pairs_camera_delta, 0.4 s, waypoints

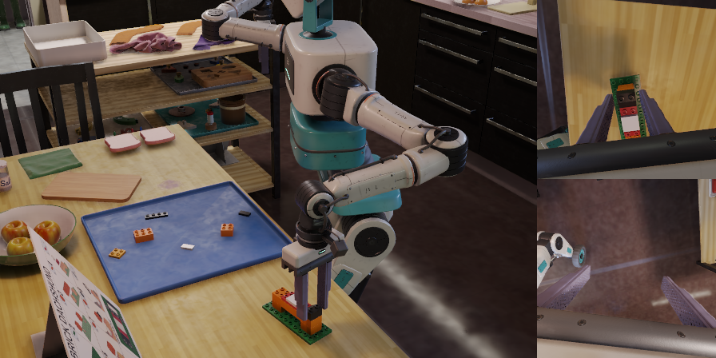R -18 -417 2335, 2 89 46, -9 -46 89, 128. L 92 269 1341, 2 89 46, -78 30 -55, 46. Base. Camera 1682, -2 -89 -46

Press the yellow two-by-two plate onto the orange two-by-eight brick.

R: position x=+0 y=+0 z=+0 | L: position x=-12 y=-33 z=-9 rotation rx=+0.0 ry=-0.2 rz=-0.1 | base forward=+0 left=+0 turn_left=+0.0
